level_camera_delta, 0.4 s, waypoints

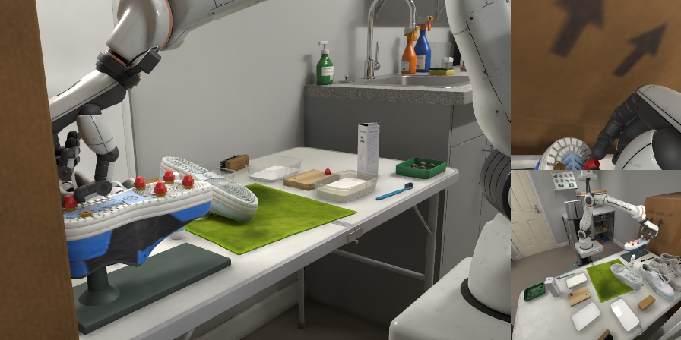R -274 215 681, -3 100 -1, -96 -3 -26, 2, tips 22 48 155, 26 81 157, 9 62 99, -14 58 88, -30 57 79. Base. Camera 1072, -1 24 97, 100 3 0

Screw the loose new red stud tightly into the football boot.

R500502500500500500505t500497500i499504500m500500501r500500500l500500500 B500500500
